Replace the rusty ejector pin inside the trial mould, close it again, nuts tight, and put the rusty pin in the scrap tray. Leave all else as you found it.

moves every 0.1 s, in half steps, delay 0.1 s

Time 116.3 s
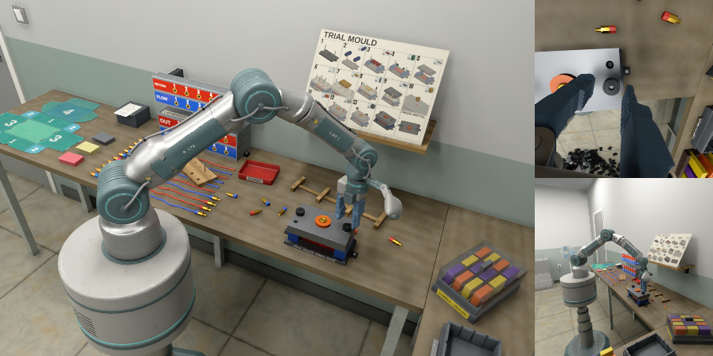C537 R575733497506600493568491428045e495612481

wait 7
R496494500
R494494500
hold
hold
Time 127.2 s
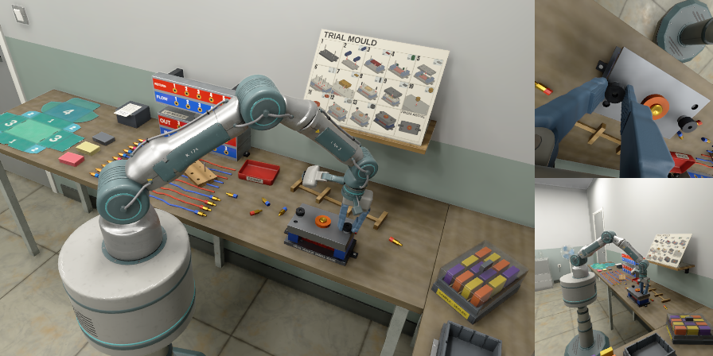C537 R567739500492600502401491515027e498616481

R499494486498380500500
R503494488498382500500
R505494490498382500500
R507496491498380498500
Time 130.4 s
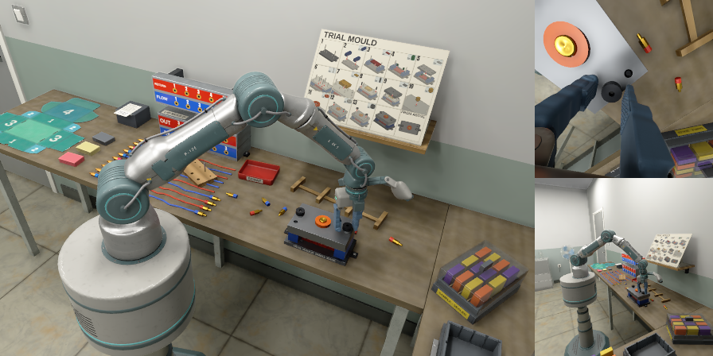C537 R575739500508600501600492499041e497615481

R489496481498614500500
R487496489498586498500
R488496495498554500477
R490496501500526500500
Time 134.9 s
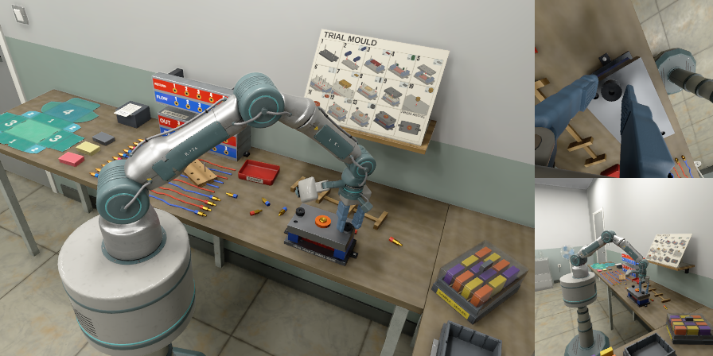C537 R566739499492600497405491471041e497615482

R501496520502618500500
R505496520502618500500
R509496515502618500500
R511498513502618500500
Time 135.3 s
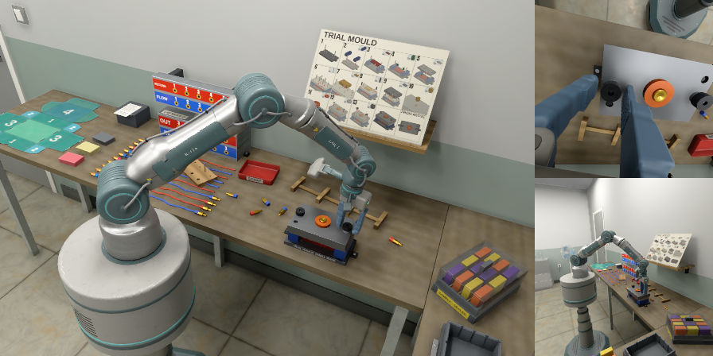C537 R567739503493600505424491565041e497615481

R515496509502618500500
R517496507500618500500
R518496501500618498500
R518498497500618498500
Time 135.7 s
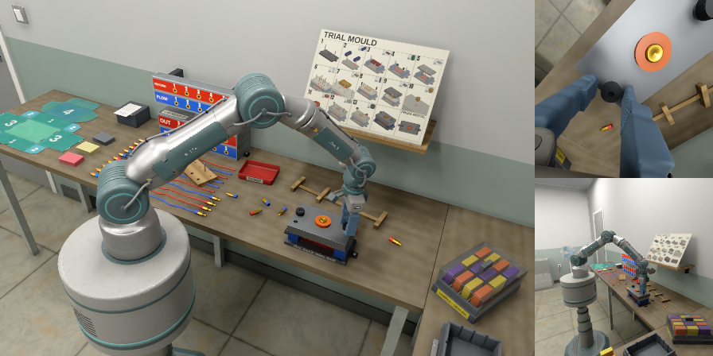C537 R570739505499600509503491600041e497615481

R516496493500618498500
R513496489500618498500
R511496485500618498500
R507496482500618498500
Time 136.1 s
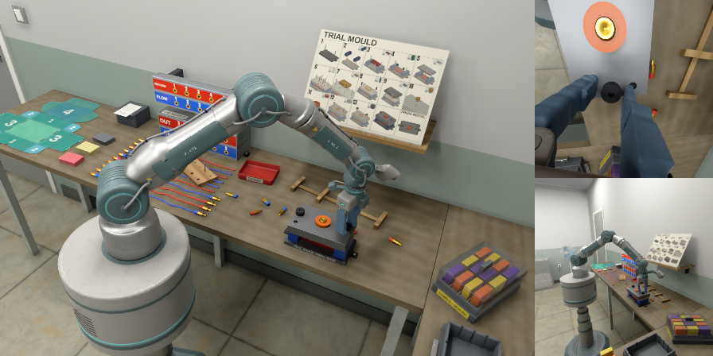C537 R574739503506600506572492569041e497615481

R503496480500618500500
R499496480500618500500
R495498480498618500500
R491498481498614500500
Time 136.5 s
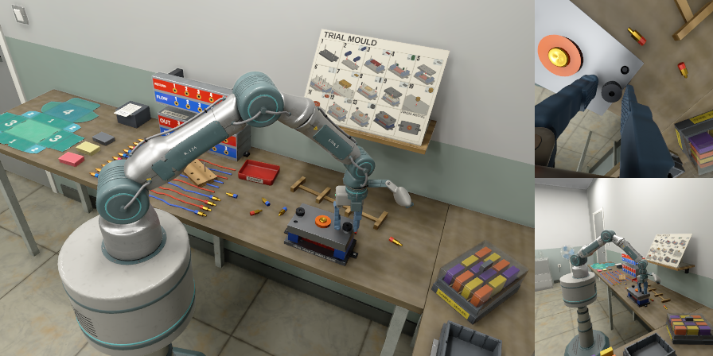C537 R575739499508600499597492477041e497614481

R489498489498588498500
R488496495498556500477
R488496501498526500500
R492496503
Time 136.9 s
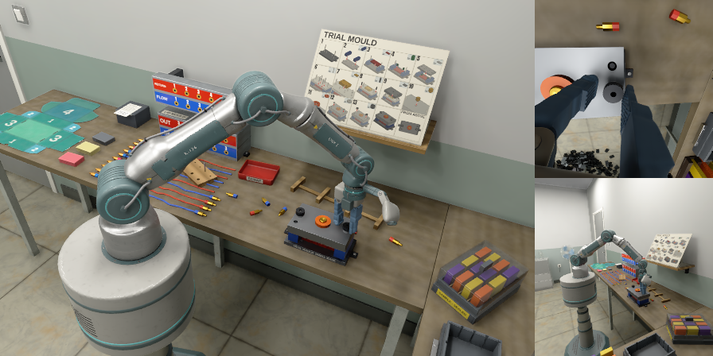C537 R574739497506600494571491430041e496614482

R496496502500500500500
hold
hold
hold
hold
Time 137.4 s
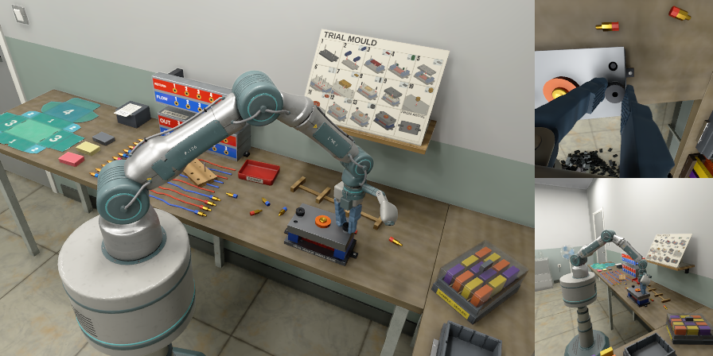C537 R573739497506600494568491428027e496614482

R500496506500450500500
R503496512500400500500
R501496514500382500500
R499496516502382500500
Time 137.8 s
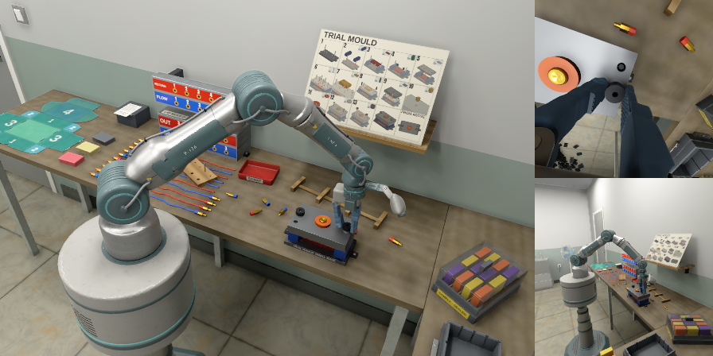C537 R574739499508600497594491467027e496614482

R495496516502380500500
R493496515500380500500
R489496515500382500500
R487496513502382500500
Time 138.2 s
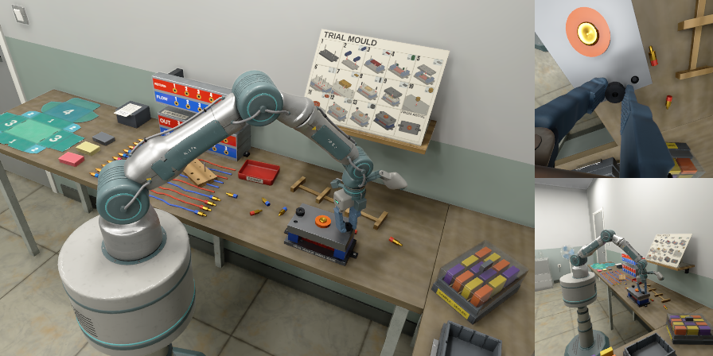C537 R574739502507600504585492552027e496614481

R485496509502382500500
R482496507500382500500
R480496503500382500500
R480496501500382500500
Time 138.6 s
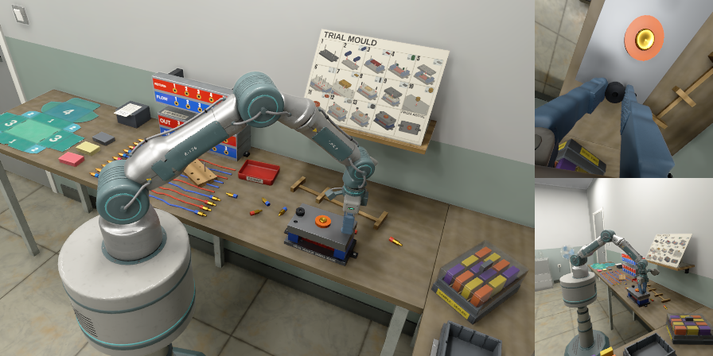C537 R571739503502600508524492597027e497614480

R482496497500380502500
R482496493500380502500
R483496491500382500500
R487496489500382500500
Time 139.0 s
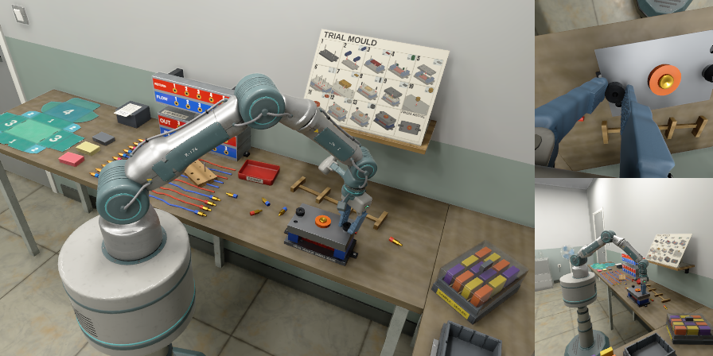C537 R568739502494600506431491572027e497615480

R489496487498382500500
R493496486498382500500
R497496486498380500500
R499496486498380500500
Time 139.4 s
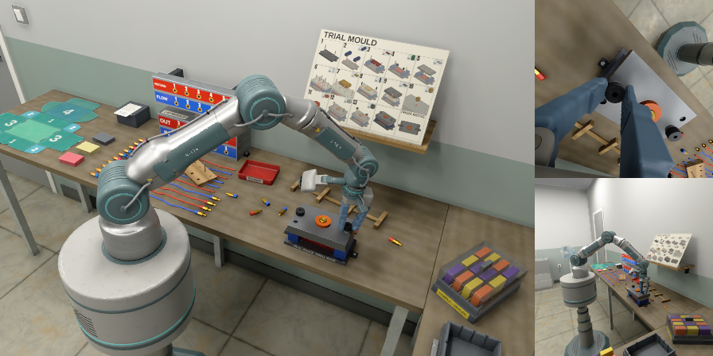C537 R567739500491600500401491493027e498616481

R503496486498382500500
R505496488498382500500
R507496491498380498500
R510496493498386498500
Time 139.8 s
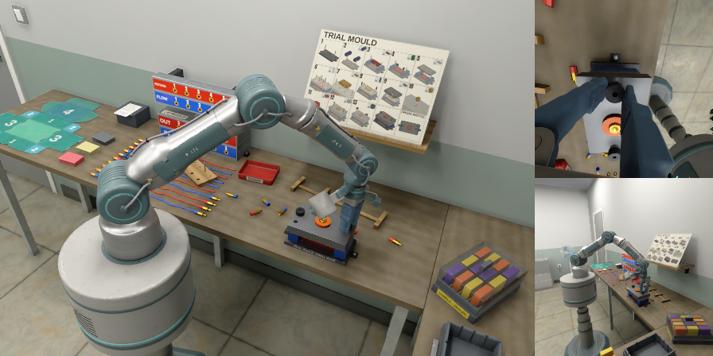C537 R568739497495600493443491418027e498616482

R508496497498412498500
R504496498498444498514
R500496496500474498500
R496496494500500498500
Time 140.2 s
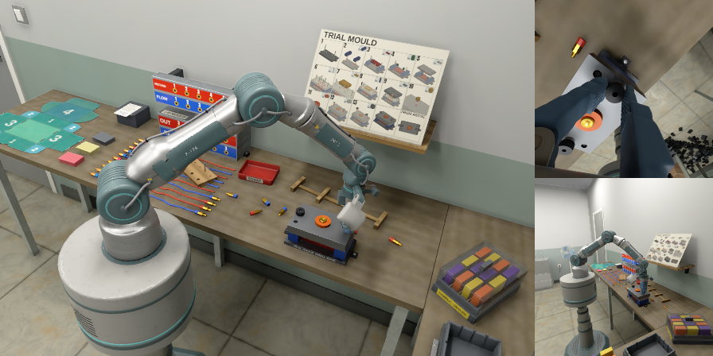C537 R570738496499600492496492400030e497615482

R490496495498548498500
R482498497498594500500
R480498503500616500500
R481496509500620500500
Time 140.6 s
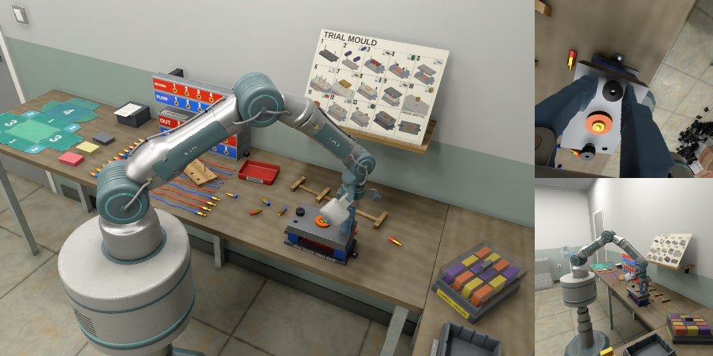C537 R568739496496600492453491412041e497615482

R483496513500620500500
R487498519502618500500
R491498519502618500500
R497496518502618500500
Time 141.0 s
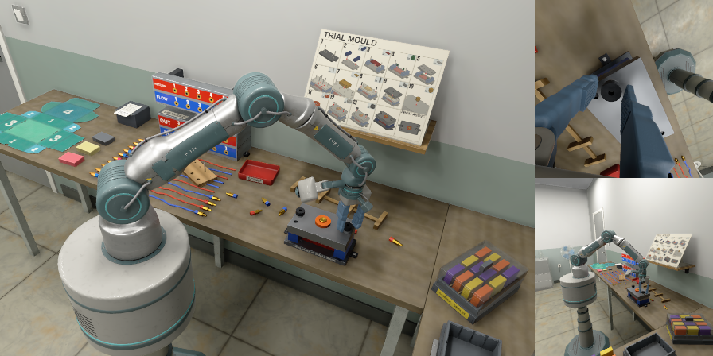C537 R565739499492600498402491482041e497615482

R501496520502618500500
R505496520502618500500
R509498517502618500500
R511498513502618500500
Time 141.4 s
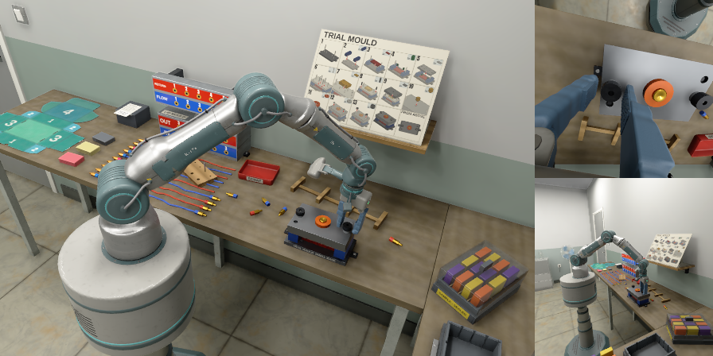C537 R566738503493600504418492556041e497615481

R513496509502618500500
R516496505500618500500
R518496501500618498500
R518498497500618498500
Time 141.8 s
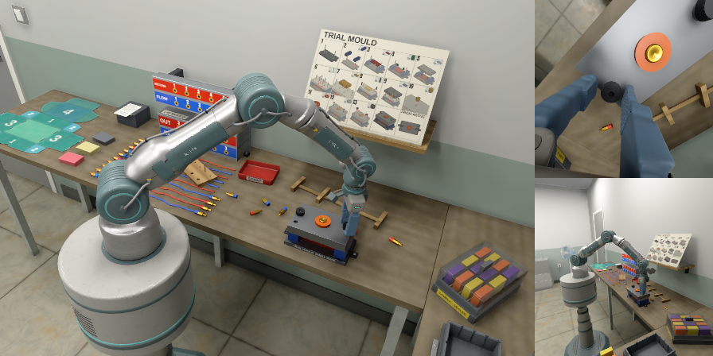C537 R570738505498600508492491599041e497615481

R516496493500618498500
R513496489500618498500
R511496485500618498500
R507496482500618498500
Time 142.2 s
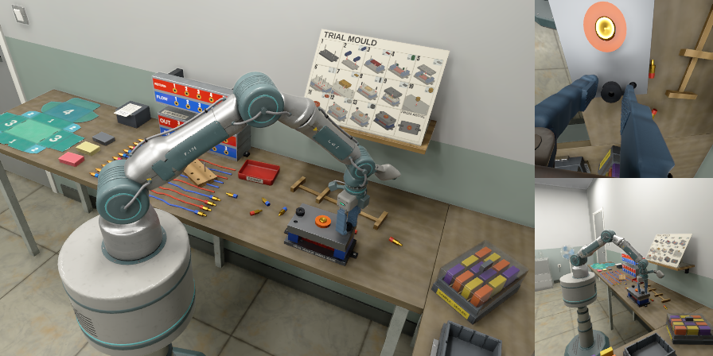C537 R574738503506600506579492561041e497615481

R503496480500618498500
R499496480500618500500
R495498480498620500500
R491498481498614500500
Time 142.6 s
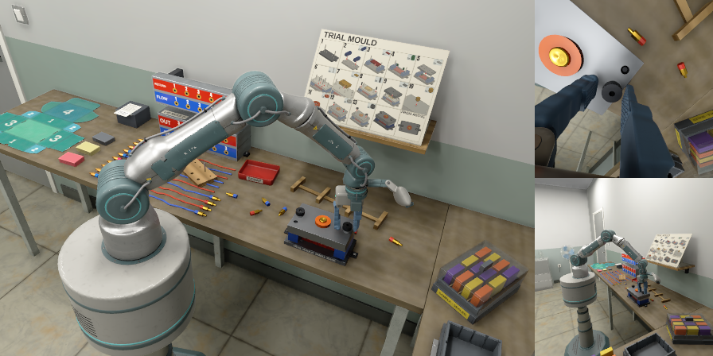C537 R575738499508600499597492477041e496614481

R487496489498586500500
R488496495498554500477
R490498501498526500500
R492498503500508500500
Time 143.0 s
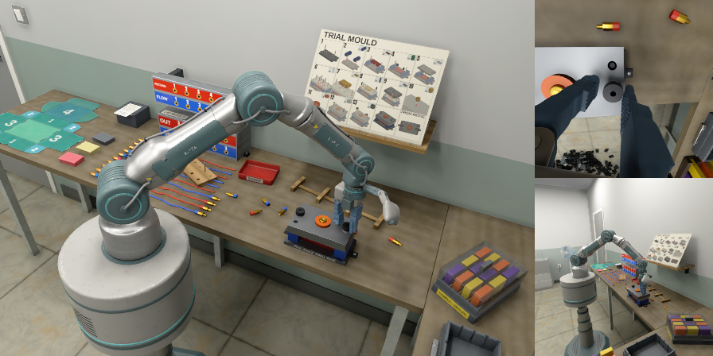C537 R574738497506600494571491430039e496614482

hold
hold
hold
hold
R500496506500452500500
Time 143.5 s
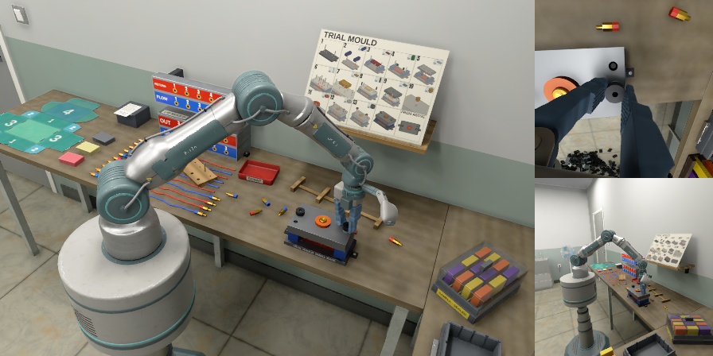C537 R573739497506600494569491428027e496614482

R503496512500406500500
R501496514500388500500
R499496514500386500500
R495496516500386500500
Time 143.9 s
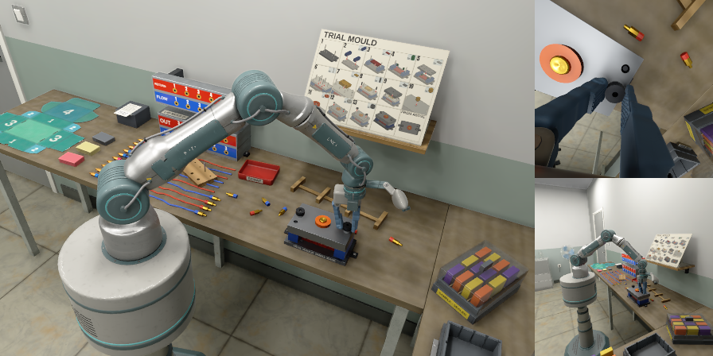C537 R574739499508600499599491485027e496614482

R493496515502386500500
R489496515502386500500
R487496513500386500500
R485496511500386500500
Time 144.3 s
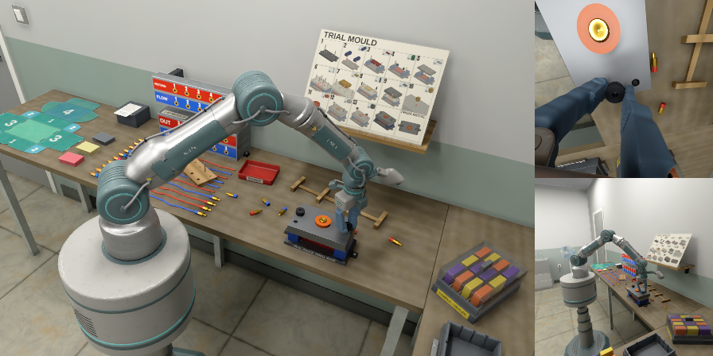C537 R573738502507600505582492556027e496614481

R482496507502386500500
R482496505502386500500
R480496501500386500500
R482496499500386500500
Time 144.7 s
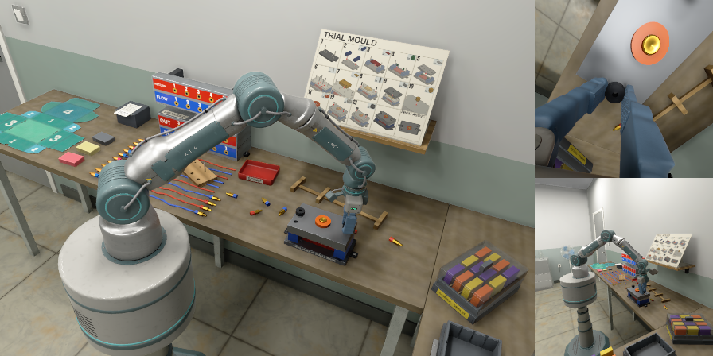C537 R571738503500600508500492600027e497614480

R482496495500386502500
R483496493500386502500
R485496491500386502500
R487496489500386500500
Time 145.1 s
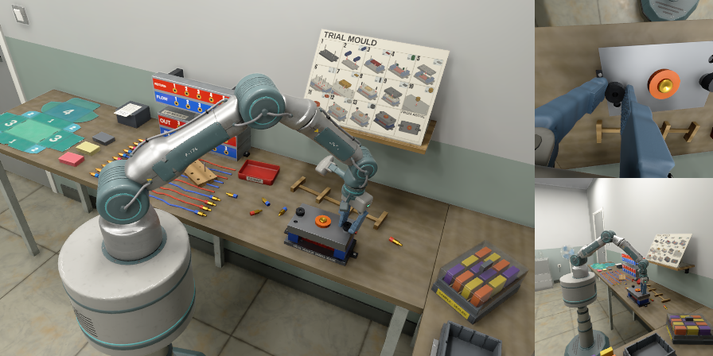C537 R568738502494600507432491573027e497615480

R491496487498386500500
R495496484498386500500
R497498484498386500500
R501498486498386500500
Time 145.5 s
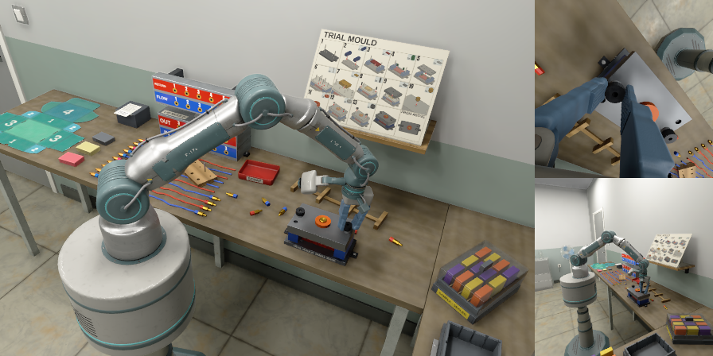C537 R567738499491600499401491486027e498616481

R503496488498394500500
R501494492498432500500
R498490496
hold
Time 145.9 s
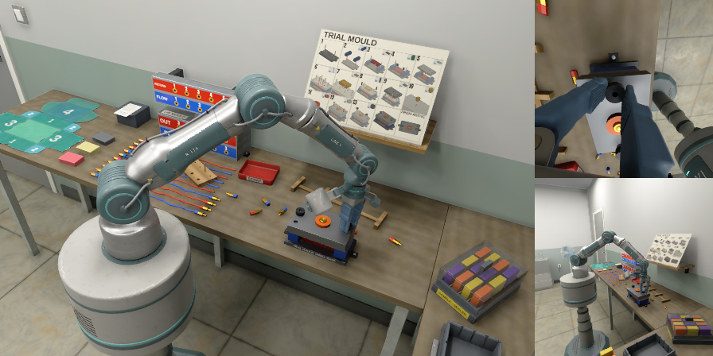C537 R568738497493600494428491431027e497616482

hold
hold
R494484496500512500500
R489474491500524500500
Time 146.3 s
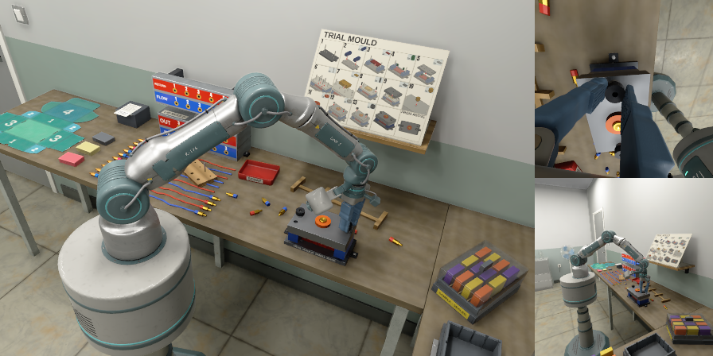C537 R567737497493600493427491432027e497616482

R485478483500536498500
R483490479500546500500
R483496479502550500500
R483498479502548500500
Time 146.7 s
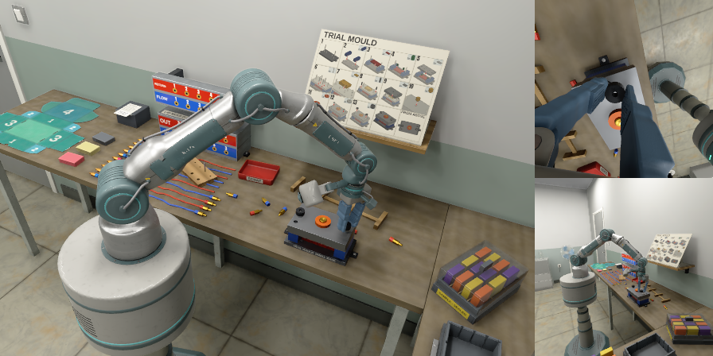C537 R565734494492600496410491457027e495612480

R483502481500548500500
R485510483500548502500
R489520491500542500500
R494528496500532500500
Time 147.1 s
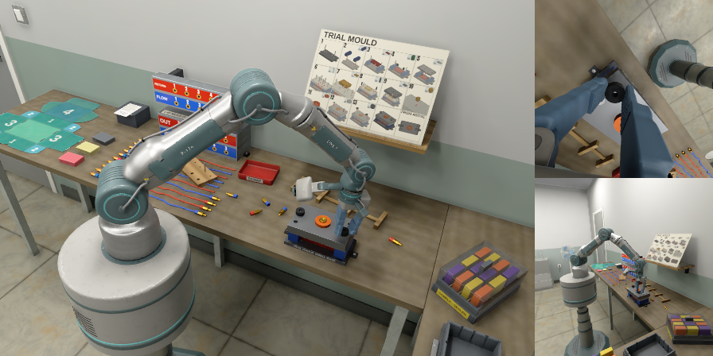C537 R562736490491600499401491491027e495611477

R496524500500518500500
R498516500
R498506498
hold
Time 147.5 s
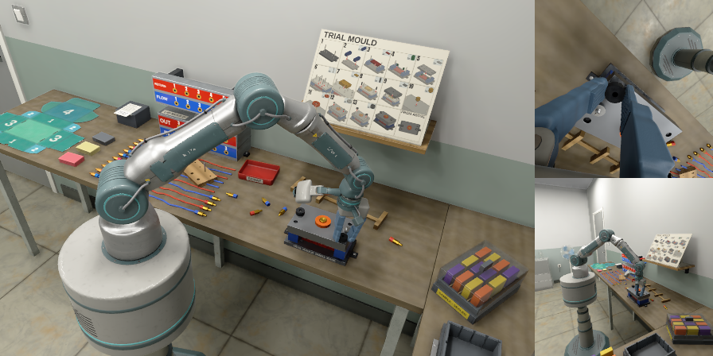C537 R562741490491600500400491503027e497613476

hold
R496498500
R496498500500500500511
R494498500
R492496501
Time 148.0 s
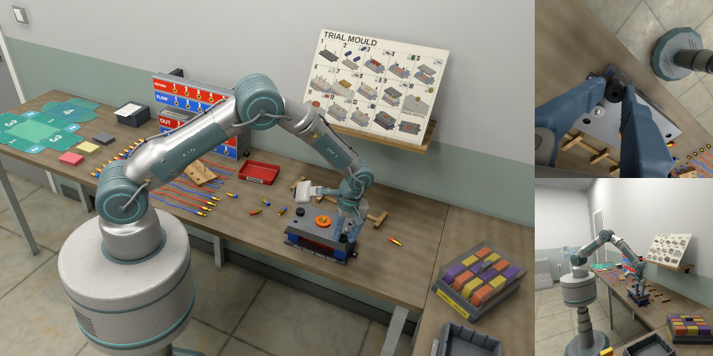C537 R562742490491600500400491503037e497613476

hold
hold
hold
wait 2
R496478500500506498500
